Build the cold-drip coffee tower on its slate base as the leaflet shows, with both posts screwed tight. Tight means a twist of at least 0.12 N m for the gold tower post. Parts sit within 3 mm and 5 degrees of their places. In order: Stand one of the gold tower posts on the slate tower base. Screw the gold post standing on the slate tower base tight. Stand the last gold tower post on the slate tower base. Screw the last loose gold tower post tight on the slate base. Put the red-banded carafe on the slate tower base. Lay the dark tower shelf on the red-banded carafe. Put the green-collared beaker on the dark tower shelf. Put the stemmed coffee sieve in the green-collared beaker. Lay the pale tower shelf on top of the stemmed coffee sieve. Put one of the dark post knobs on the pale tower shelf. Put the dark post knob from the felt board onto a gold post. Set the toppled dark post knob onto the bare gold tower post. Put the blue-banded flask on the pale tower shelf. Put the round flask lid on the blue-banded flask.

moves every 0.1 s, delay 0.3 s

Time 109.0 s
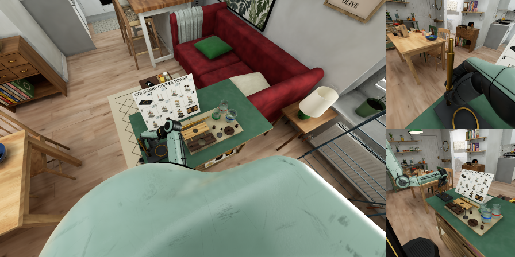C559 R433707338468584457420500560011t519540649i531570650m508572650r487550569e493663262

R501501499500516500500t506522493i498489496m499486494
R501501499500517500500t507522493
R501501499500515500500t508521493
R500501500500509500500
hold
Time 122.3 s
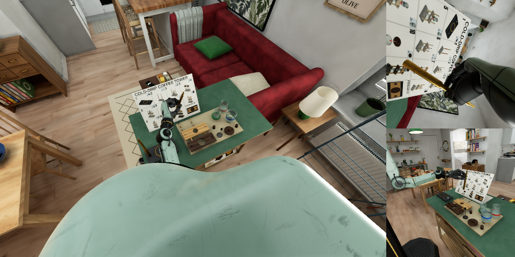C559 R478676401558524578425477562007t519542648i532568650m507569650r487551567e494663254

R495498494503491498500
R496499495503493498500
R496499495503494498500
R495498493504493498500
R493500488505489496500
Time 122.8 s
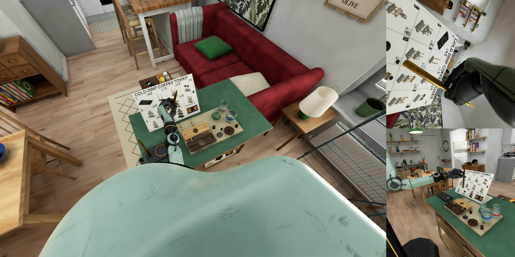C559 R472673398539511591412476541007t519542648i532568650m507569650r487551567e495664249

R492502482505485495500
R493506478504483495500
R494509476504483494500
R496512474503483494500
R499514471502483494500
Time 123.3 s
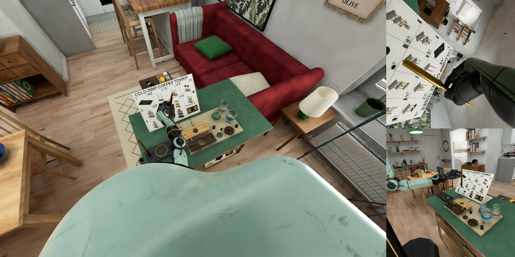C559 R468673392522503597405479522007t519542648i532568650m507569650r487551567e496664245

R502515469502483494500
R504517466501483494500
R506518465500483494500
R507518465500484494500
R508516467500485495500
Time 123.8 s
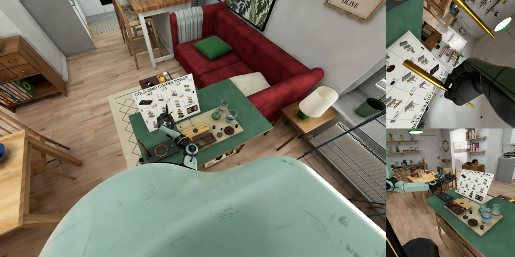C559 R465680375486496599402491485007t519542648i532568650m507569650r487551567e495663238

R508513471499487497500
R506509478499490498500
R503506486499493498500i496482492
R502503494
hold
